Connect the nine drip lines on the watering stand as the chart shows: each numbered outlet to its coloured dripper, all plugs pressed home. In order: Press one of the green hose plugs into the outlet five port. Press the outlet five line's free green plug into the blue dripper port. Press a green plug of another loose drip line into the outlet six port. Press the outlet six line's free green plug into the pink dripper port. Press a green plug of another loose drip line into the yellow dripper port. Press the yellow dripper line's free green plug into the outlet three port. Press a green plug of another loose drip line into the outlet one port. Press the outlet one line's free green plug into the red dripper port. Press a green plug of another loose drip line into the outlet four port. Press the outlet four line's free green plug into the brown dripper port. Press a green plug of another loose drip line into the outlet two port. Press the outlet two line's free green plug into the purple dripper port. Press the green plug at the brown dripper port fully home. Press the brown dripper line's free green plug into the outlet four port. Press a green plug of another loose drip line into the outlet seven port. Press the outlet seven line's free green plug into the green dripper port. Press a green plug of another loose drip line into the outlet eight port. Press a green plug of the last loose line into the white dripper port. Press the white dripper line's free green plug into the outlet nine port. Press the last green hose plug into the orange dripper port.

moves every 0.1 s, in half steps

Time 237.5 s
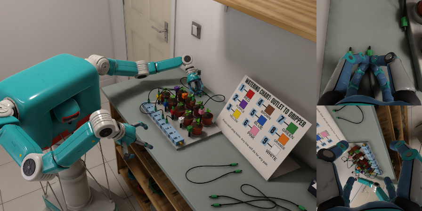C537 R485690452546577544422511562101t500443624i557500623m500557623r443500623e402691422 L563747619530572437459450424002t500506618i506500617m500491620r490500620e476718640

L498488499
L498478499t500489493m500523483r524500483
L499466502i481500487
L499462502m500524482r524500482
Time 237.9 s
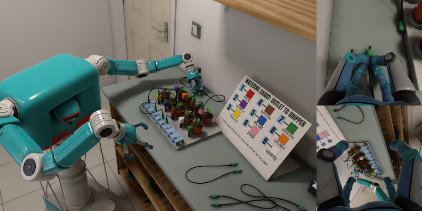C537 R485690452546577544422511562101t500443624i557500623m500557623r443500623e402691422 L563742619530572437459450423001t500506618i505500618m500491620r490500621e477717641

L499474502t500488492r525500482
Li481500486
hold
hold
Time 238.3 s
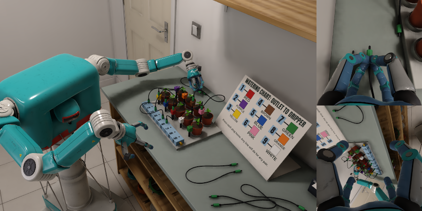C537 R485690452546577544422511562101t500443624i557500623m500557623r443500623e402691422 L563740619530572437459450423001t500506618i505500618m500491621r490500621e477716642

R499494502 L500494500
R499488502e500490500 L500488500e501492498
R499476502e499480502 L499478502e500482497
R497466500e497468503 L497466500e500472497
